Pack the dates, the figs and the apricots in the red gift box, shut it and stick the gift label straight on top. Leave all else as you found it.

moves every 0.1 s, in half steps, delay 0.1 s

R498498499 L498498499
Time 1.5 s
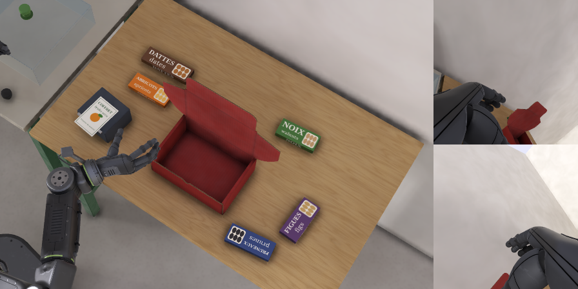C565 R453865421547512587586471458081t513490603i518589604m503590605r489590602l476588586e410863318 L348900494577501436436501423081t513510603i518411604m503411605r489410602l476412586e265962475

B502497499
B506491495
L502500497 B513482491
B519472486
B524464482
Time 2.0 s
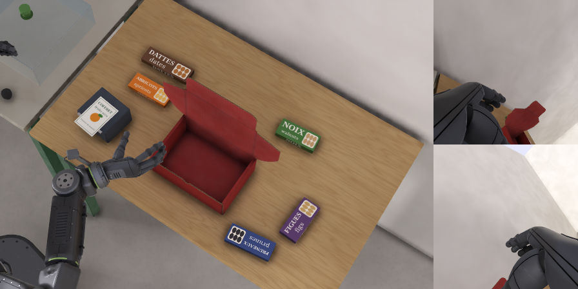C565 R460864417549512586585470456081t513490603i518589604m503590605r489590602l476588586e414863317 L356900492576500435435501424081t513510603i518411604m503411605r489410602l476412586e271962475

B528457479
B532452476
B535448474
B536446473
B536445473
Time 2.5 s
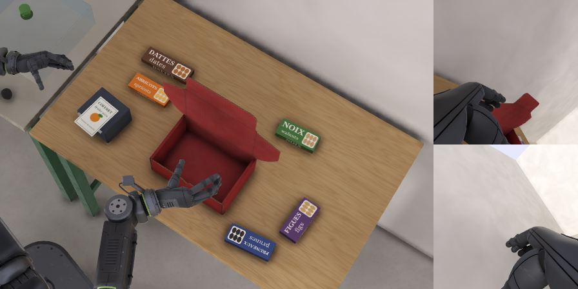C565 R494865397556512582581471449081t513490603i518589604m503590605r489590602l476588586e437863302 L397900481570501428428501430081t513510603i518411604m503411605r489410602l476412586e308962472

B535446473
R496498495 B534449474
B531454477
B527460480
B522467483
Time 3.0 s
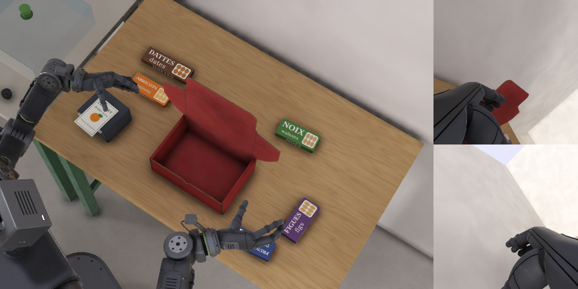C565 R529865372564512576575471441081t513490603i518589604m503590605r489590602l476588586e463863282 L440900465563501422422501437081t513510603i518411604m503411605r489410602l476412586e351962465

B517475487
B511484492
B505493497
hold
hold
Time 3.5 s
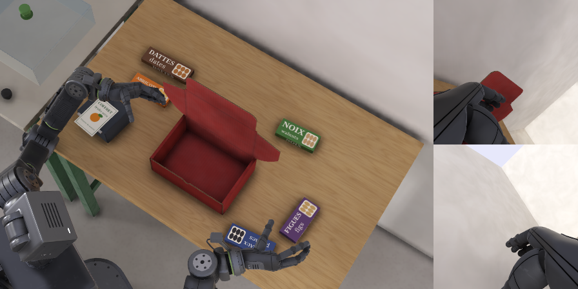C565 R540865362566512574573471439081t513490603i518589604m503590605r489590602l476588586e473863273 L455900458560501420420501440081t513510603i518411604m503411605r489410602l476412586e369962460

hold
hold
hold
hold
hold
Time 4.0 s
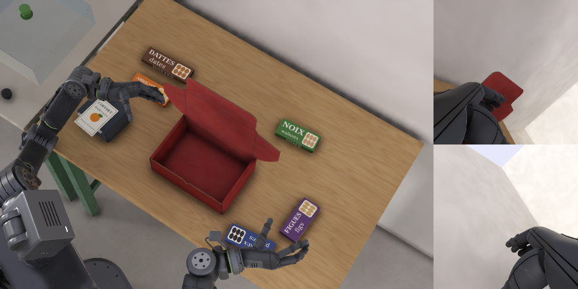C565 R540865362566512574573471439081t513490603i518589604m503590605r489590602l476588586e473863274 L454900458560501420420501440081t513510603i518411604m503411605r489410602l476412586e369962460

hold
R506494506504500500500
R528484523518498502500
R557472556536496504500e528472571
R580464594552492508500e543466611
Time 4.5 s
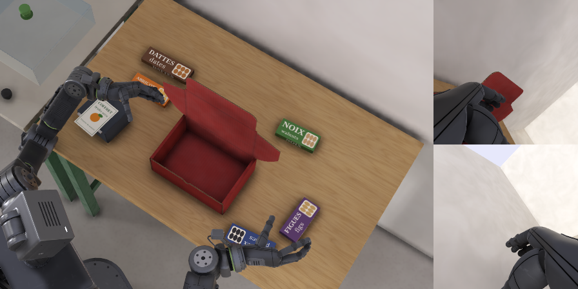C565 R542864365566509575574474438081t513490603i518589604m503590605r489590602l476588586e474862275 L454900458560501420420501440081t513510603i518411604m503411605r489410602l476412586e369962460

R588468629565488511500e554472642
R580480645570482514500e560488651
R562496636563482512500e552504636
R539504599547486512500e538510600
R518504557
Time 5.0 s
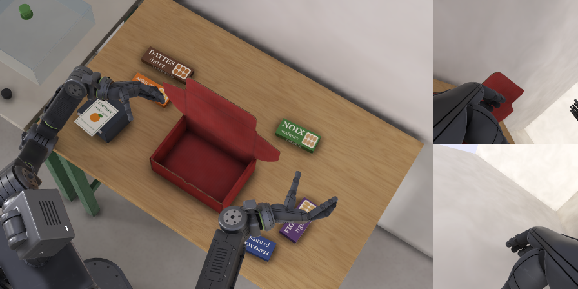C565 R557858389560483578580506440081t513490603i518589604m503590605r489590602l476588586e483858300 L454900459560501420420501440081t513510603i518411604m503411605r489410602l476412586e369962460

hold
hold
R500500500503498499500
hold
hold
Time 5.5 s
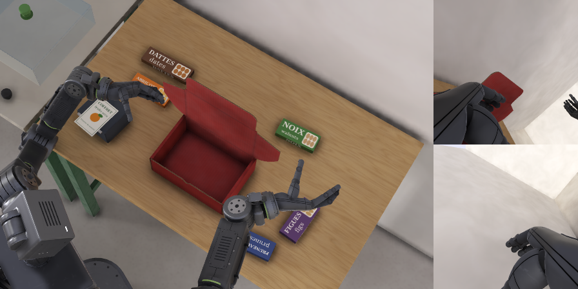C565 R559859394558478578582513444081t513490603i518589604m503590605r489590602l476588586e485859307 L454900458560501420420501440081t513510603i518411604m503411605r489410602l476412586e369962460

hold
R501502491502500504500
R508510477509500513500e499500487
R518524454519500526500e495500471
R527542429532498542500e492502454
R532562406547498559500e487506435
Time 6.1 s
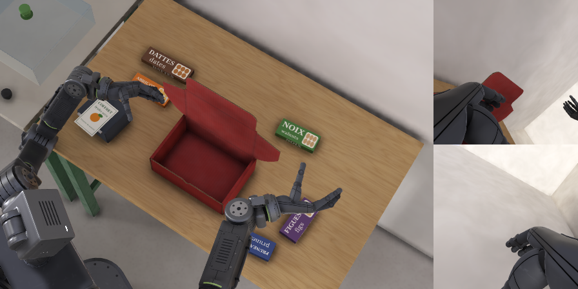C565 R560860392559478578581520445081t513490603i518589604m503590605r489590602l476588586e485859305 L454900459560501420420501440081t513510603i518411604m503411605r489410602l476412586e369962460

R529580388565498576500e482512417
R522594378586498591500e479520403
R507606376607500603500e475532391
R488610383631502614500e471546383
R471608398652504622500e470562381
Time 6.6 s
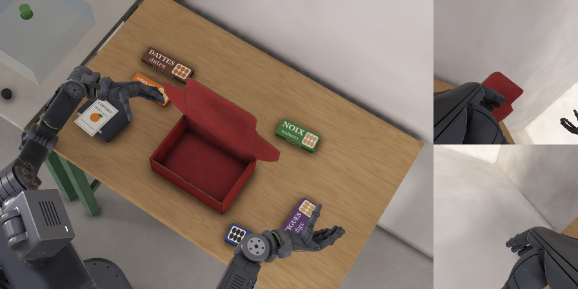C565 R566876370569477568555577470081t513490603i518589604m503590605r489590602l476588586e482862288 L454900459560501420420501440081t513510603i518411604m503411605r489410602l476412586e369962460

R455596419672508628500e469580382
R446576439691512633500e472596389
R446556455702516637500e474612400
R451540466709518640500e480626416
R462532473713520642500e488638433
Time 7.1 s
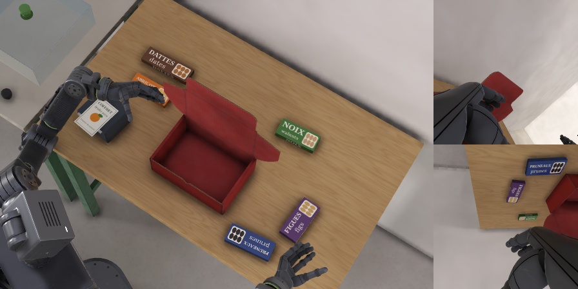C565 R560895353591487539479566572081t513490603i518589604m503590605r489590602l476588586e476878264 L454900458560501420420501440081t513510603i518411604m503411605r489410602l476412586e369962460

R475532477709522645500e497648453
R488544482700524644500e506652473
R494564491686524644500e513646491
R494584506668524642500e516638508
R488600523646520635500e521622523
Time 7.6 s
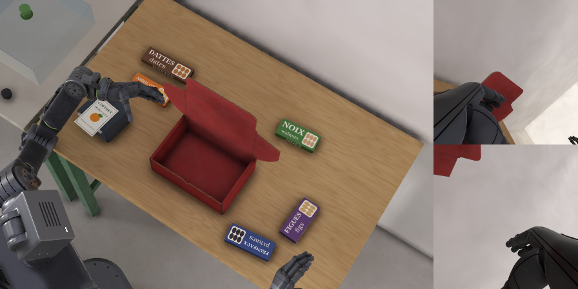C565 R555904348586533538501424565081t513490603i518589604m503590605r489590602l476588586e475905254 L454900458560501420420501440081t513510603i518411604m503411605r489410602l476412586e369962460

R477608540623518627500e523606531
R465606554600514615500e526588541
R459596559578510600500e523576539
R456580557558506583500e521558537
R460562548541504565500e517544532
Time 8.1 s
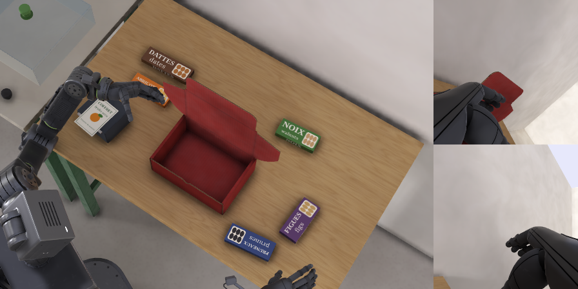C565 R550925356553551568575434490081t513490603i518589604m503590605r489590602l476588586e479926260 L454900458560501420420501440081t513510603i518411604m503411605r489410602l476412586e369962460

R468542534524502544500e512528522
R480522520513500525500
hold
hold
hold
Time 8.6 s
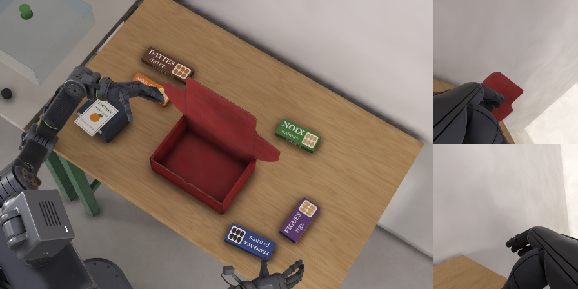C565 R544934364538551577591463479081t513490603i518589604m503590605r489590602l476588586e481931264 L454900458560501420420501440081t513510603i518411604m503411605r489410602l476412586e369962460

hold
hold
hold
R497498498
hold
hold
R497498498
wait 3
R510506511500498504500t500501500i500499500r500498500l500499501 L497504515504498500500t500499500i500501500r500502500l500501501
R524516525500494512500t500506502i500497501m500498500 L496510536511496505500t500494502i500503501m500502500
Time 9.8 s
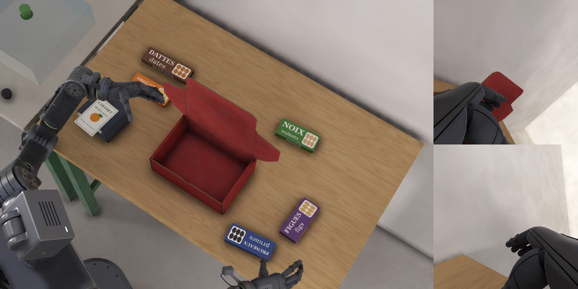C565 R544934363538552577591464480081t513490603i518589604m503590605r489590602l476588586e481931264 L454900458560501420420501440081t513510603i518411604m503411605r489410602l476412586e369962460

R548532550495490526500t500502501i500498501 L496520569523490508500t500498501i500502501r500502500
R569544573491490537500m500498500 L496532598535484513500
R577550595481494547500 L497544619545476515500
R575552608472504554500 L499554630553472518500t500501500
R560550613465520551500i500501500e576504680 L500562633555468521500i500499500
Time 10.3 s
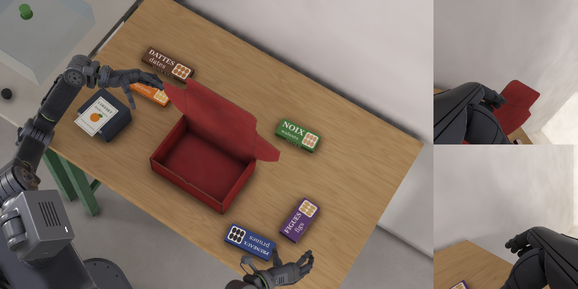C565 R553941373525560576597480485081t513492604i518586605m503588605r490588602l476587586e489937277 L454905472565517426424507435081t513508604i518414605m503412605r490412602l476413586e366958464

R542546608458534542500e563488686 L502568630554468523500
R521538590461542532500e548472665 L503568616548470526500
R503528573465544520500e540440633 L506566601541474529500
R491524561467544514500e538390603 L508564591535478530500
R489528550471544512500e532360597 L511570593533478538500
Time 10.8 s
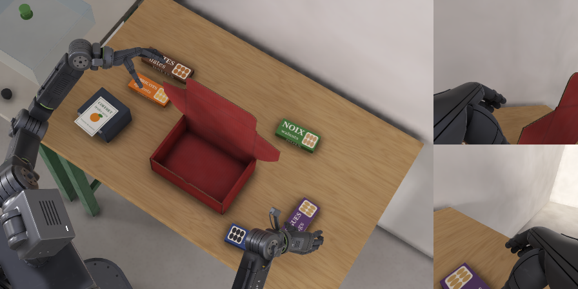C565 R562951393517582555595502468081t513492604i518587605m503588605r490588602l476587586e500935309 L455919498572549451436519426081t513508604i518413605m503412605r489412602l476413586e363952468

R491534540472544510500e520358606 L514580604532480547500
R499534523480536506500e507398593 L517588613532482557500
R503530514486524503500e498442570 L519594617532484561500
L519594617533486564500
L520594613533490564500
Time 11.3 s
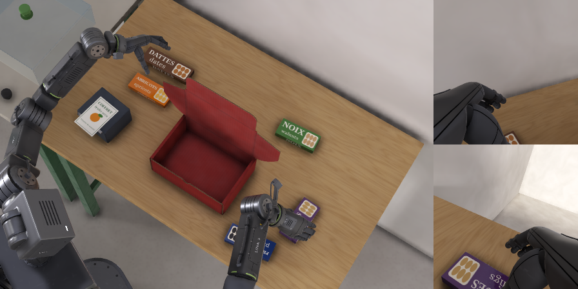C565 R560958401523591535583501444081t513492604i518587605m503588605r490588602l476587586e504913327 L458937520556578472439516422081t513509604i518413605m503412605r489412602l476413586e368944473

L520592598530492557500
L519588581526494548500
L515572555519494534500
L511554531513496520500
L506532513
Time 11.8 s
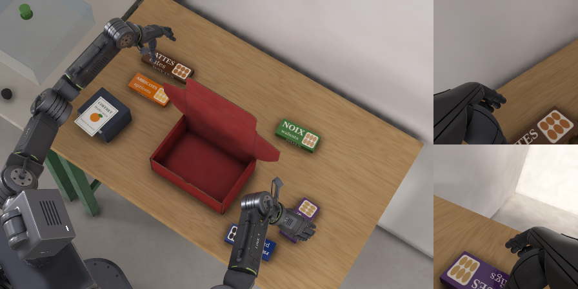C565 R560959401523591534582500443081t513492604i518587605m503588605r490588602l476587586e504912329 L460957540524597490439506421081t513509604i518413605m503412605r489412602l476413586e385936475

hold
hold
R499500497 L501500498502500501500
hold
hold
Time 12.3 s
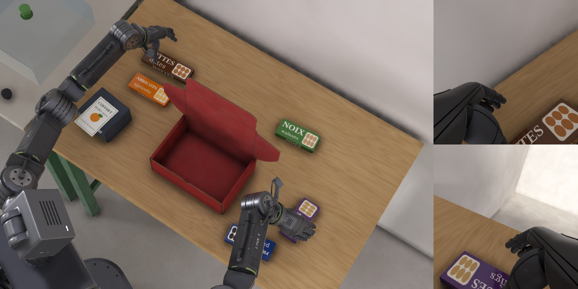C565 R560959401523591534582500443081t513492604i518587605m503588605r490588602l476587586e504912329 L461960542521598492440507421081t513509604i518413605m503412605r489412602l476413586e386936475

hold
hold
L499496494
L497494493
hold
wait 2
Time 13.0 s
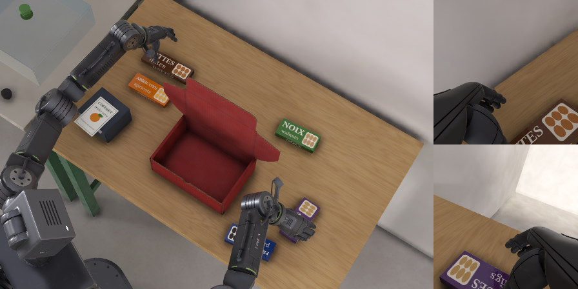C565 R560960401523591534582500443081t513492604i518587605m503588605r490588602l476587586e504912329 L461959541521598493439507421081t513509604i518413605m503412605r489412602l476413586e386936475

hold
R500510500 L498508489500496500500
R502520504e496502517 L498520482500492500500
R505538508e495504526 L499538473500490500500
R509550513e493506536 L499552468500488500500
R510558514e492510542 L504560472500490500500
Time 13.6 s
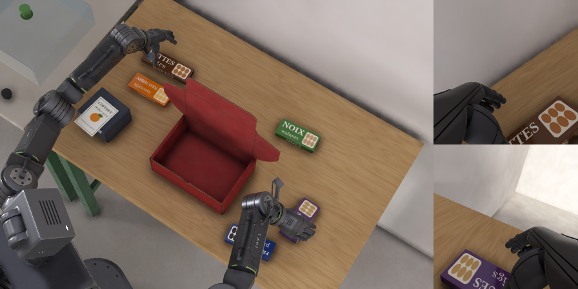C565 R561963402523591533582500443081t513492604i518587605m503588605r490588602l476587586e503912332 L461963539521598493443507418081t513509604i518413605m503412605r489412602l476413586e383939474

R512554515e491516544 L507558478
R510542511 L507548485
R506530509 L505536492
L503522495
R502506501
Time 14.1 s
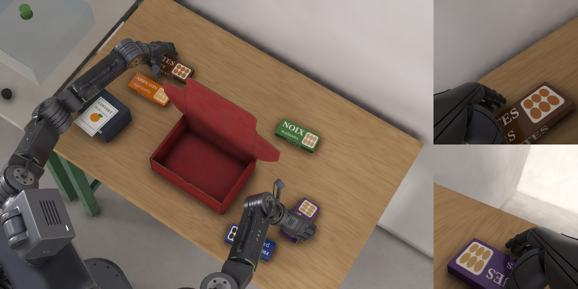C565 R563972405523591533582500443081t513492604i518587605m503588605r490588602l476587586e502915336 L462973536521598494446506416081t513509604i518413605m503412605r489412602l476413586e382944472

hold
R499500497
hold
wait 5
Rt500507500i500494500m500494500r500495500l500497502 Lt500492501i500506501m500506500r500506500l500503502
Rt500513500i500489500m500489500r500489500l500493504 Lt500487501i500511501m500511500r500511500l500507504
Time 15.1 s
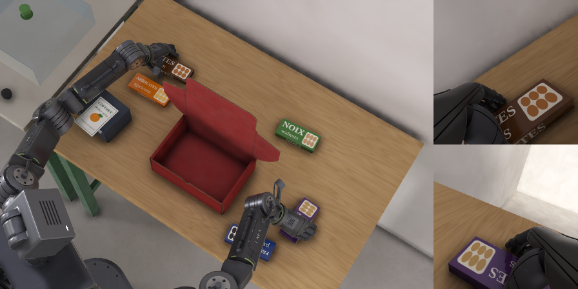C565 R563973406523591534582500443081t513492604i518587605m503587605r490588602l476587586e502915337 L462975536521598494446506416081t513508604i518413605m503412605r489412602l476413586e382944472

Rt500513500i500488500m500488500r500488500l500492504 Lt500487500i500512500m500512500r500512500l500508504
R499500497t500512500i500488500m500488500r500488500l501491504 Lt500489500i500509499m500512500r500512500l501509504
Rt500506500i500489500m500488500r500488500l501490502 Lt500490500i500509499m500512500r500512500l501510502
Rt500501500i500499500m500495500r500493500l500489501 Li500502500m500511500r500510500l500511501
Rt500505500i500499500m500501500r500495500l500494500 Lt500498500i500498500m500499500r500505500l500505500
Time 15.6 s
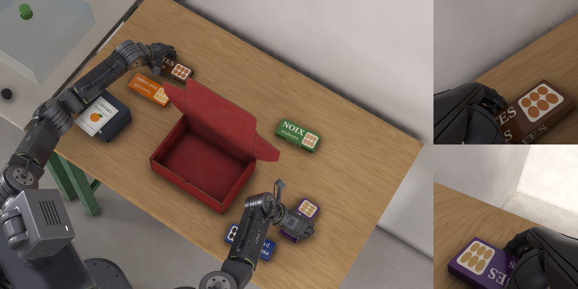C565 R563973405523591533582500443054t513505604i518572605m503571605r490572602l477573592e502915337 L462974536521598494446506416052t513494605i518429605m503430605r489430602l477427592e382944472

Rt500511500i500498500m500501500r499498500 Lt500493500i500502501m500499500r500500499l500503500
Rt500516499i500495500m500500499r499499500 Lt500488499i500505500m500500499
Rt500516499i500494500m500497499r499501500 Lt500485499i500508500m500503499r500502500
Rl500498500 Lr500502500
Rt499514499i500493500 Lm500503500
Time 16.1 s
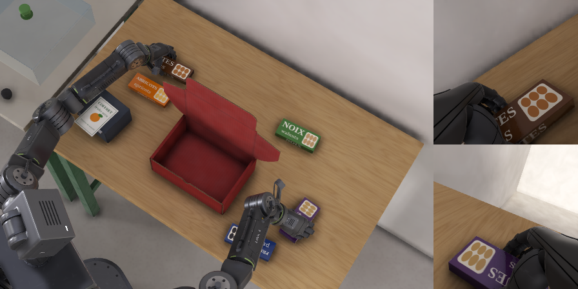C565 R563973406523591533582500443053t513506604i518573605m503573605r490572602l477570591e502915337 L462974536521598494446506416051t514493605i518429606m503430605r489431602l477431592e382944472

Rm500497500 Lr500502500
hold
R499494497 L499492497
R499482497 L499480497
R499462497 L499460497
R498440496 L499438497
R496432495 L497432498
R496440495e503466499 L497438498
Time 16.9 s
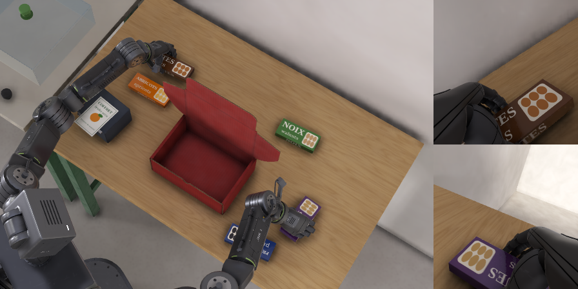C565 R563969406523591533582500443053t513506604i518573605m503572605r489572602l477570591e502913336 L462970536521598494446506416050t514492605i518429606m503430605r489431602l477431592e382943472

R500456496e500470504 L498454496e508480505
R499474497 L498472496e505490503
Le503496502
L499492497
hold
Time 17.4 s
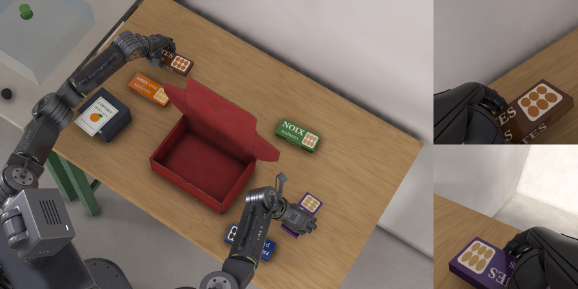C565 R563961406523591534582500443053t513506604i518573605m503572605r489572602l477570591e502908336 L462962536521598494446506416050t514492605i518429606m503430605r489431602l477431592e382940474

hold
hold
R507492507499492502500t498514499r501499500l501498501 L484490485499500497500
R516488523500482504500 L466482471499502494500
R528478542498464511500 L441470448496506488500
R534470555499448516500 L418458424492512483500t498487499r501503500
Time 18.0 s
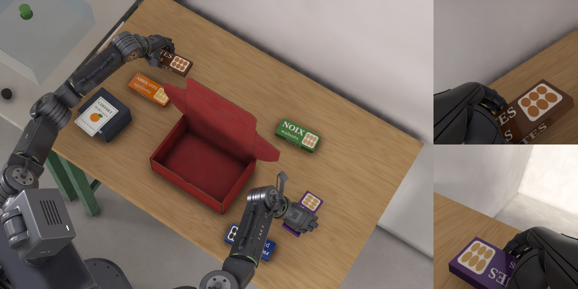C565 R564960407521592534584501446053t512506604i518572605m503573605r490572602l477571592e502908337 L461961535522597494446507416050t514492605i518429606m503430605r489431602l477431592e380940474

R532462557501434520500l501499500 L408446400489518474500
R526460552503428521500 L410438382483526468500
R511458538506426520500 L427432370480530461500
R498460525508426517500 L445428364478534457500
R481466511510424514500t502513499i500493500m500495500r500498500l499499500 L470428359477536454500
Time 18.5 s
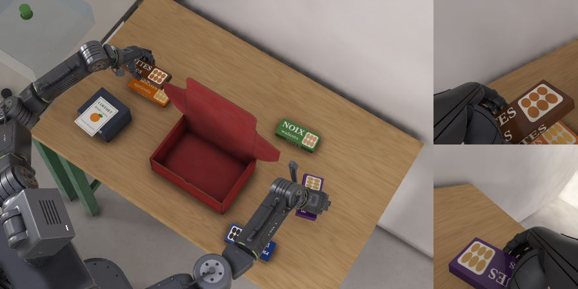C565 R569954418493593536598514484049t511510604i518570605m503572605r490572602l478571592e498909349 L445952516538591483438512422050t512492605i518429606m503430605r490431602l477431592e352942471

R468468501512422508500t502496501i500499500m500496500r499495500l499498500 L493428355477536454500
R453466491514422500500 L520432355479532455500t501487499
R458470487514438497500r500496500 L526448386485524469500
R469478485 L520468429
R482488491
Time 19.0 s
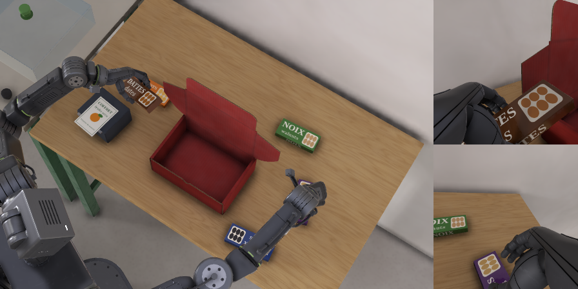C565 R563947419470590533592518534039t513514605i518566605m503567605r489567602l477568592e499909345 L446939489556573462427522435050t513492605i518429606m503430605r490431602l477431592e344949464

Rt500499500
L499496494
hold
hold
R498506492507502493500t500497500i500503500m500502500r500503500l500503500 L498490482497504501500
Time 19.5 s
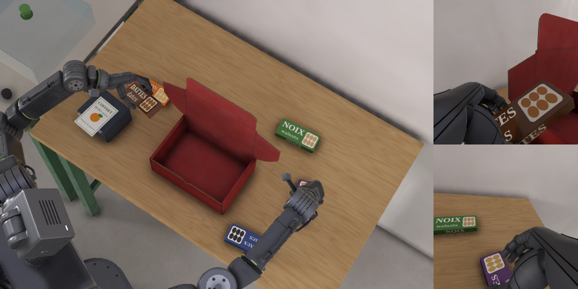C565 R561946419468589533589517542040t513513605i518566605m503566605r490566602l477568592e501910341 L447937485557571459426523437050t513492605i518429606m503430605r490431602l477431592e345950463

R499516487514504485500t500491500i500508500m500508500r500508500l500506500 L500484467494508501500
R498530477527506472500t500486500i500514500m500513500r500514500l500510499 L514474438488518500500
R498538470541508462500t500483500i500517500m500517500r500514500l500511497 L535468413485524497500
R496542466552510457500t500486499i500514499m500514500r500513500l500510496 L565470396486526500500
R491540466556512458500l500508496 L589478388489520502500
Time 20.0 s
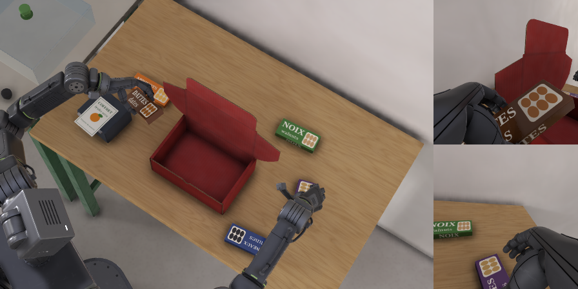C565 R562950417481588544592500539066t513500605i518579606m503579605r490579602l477578591e504915327 L449934477554569451422520441050t513492605i518429606m503430605r490431602l477431592e346949465

R487534472547522468500r500505500 L608494391498510511500e615498529
R486526477532534483500i500501500 L619508396508498517500e640504519
R491514485512550500500 L626524405519484526500e651492517
R498504489493560515500 L623538413529472533500e655470514
R500496496478566524500 L613556428535462537500e654452509
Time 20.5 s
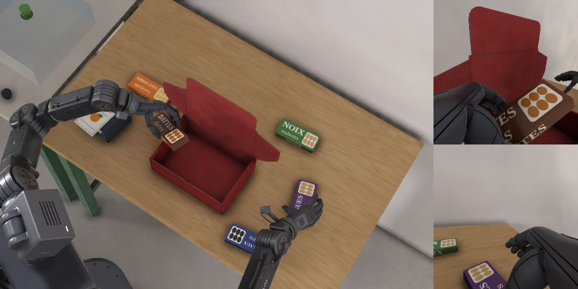C565 R562956412507575566595475519081t513492604i518588605m503587605r490587602l477586587e502929311 L470934457545572448417512446050t513492605i518429606m503430605r490431602l477431592e368949470

R500494500470566528500 L602572442541456540500e643424511
R498498506465560528500 L585592460541454540500e629390514
R499506509468552524500 L569610478541456540500e617368511
R500514512475536517500 L549620498535462534500e595392500
R500518512484524511500 L530620512529468526500e574432488
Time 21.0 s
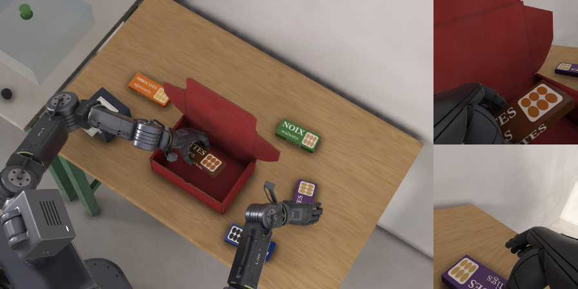C565 R563957412517587546598491481081t513492604i518587605m503587605r490587602l477586587e502927325 L490951446531592477431505428050t513492605i518429606m503430605r490431602l477431592e395934473

R499514509 L517604514520478517500e549466487
L506582509e535484487
R497502501497502501500 L502556504e519488493
R498500499 L499534502e512490496
Le506492499
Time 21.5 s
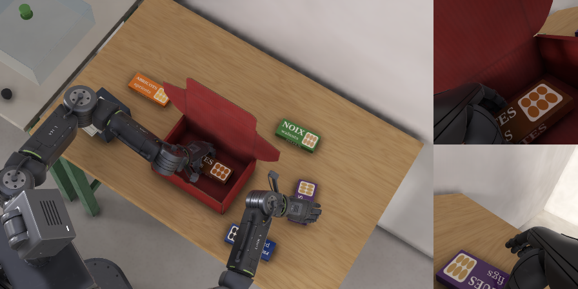C565 R563960413517591538596494472081t513492604i518587605m503587605r490587602l477586587e501926333 L494971448521598493442507419050t513492605i518429606m503430605r490431602l477431592e405925471

R498498499 L497506501
hold
hold
hold
hold
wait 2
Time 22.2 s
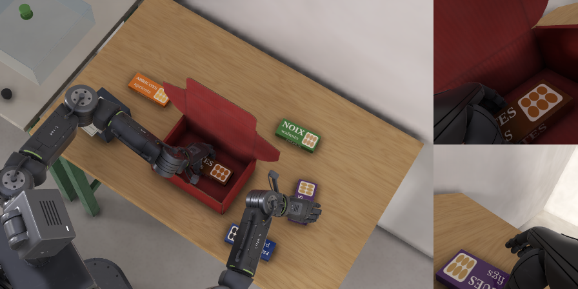C565 R563960414517591538596494472081t513492604i518587605m503587605r490587602l477586587e501926334 L494973449521598493442507419050t513492605i518429606m503430605r490431602l477431592e405924471

R497498501
L497498501
hold
hold
L498498499
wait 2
R501508503 Lt501493500i500503500m500501500r500501500
R503520507 Lt501500500i500501500m500501500r500501500l500499500e504486500
R506536513 L498494499t500501500i500499500m500499500r500499500
R508548517 L498488499t499502500i500498500m500498500r500498500l500498500e506474502
